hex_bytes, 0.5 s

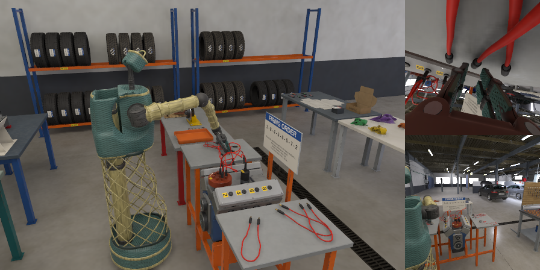R 212 1083 2399, 40 53 -75, 88 0 47, 28. Base. Camera 1128, 0 37 93, 100 1 0

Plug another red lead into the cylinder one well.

8707F88507FC80B7F1BFB800800800
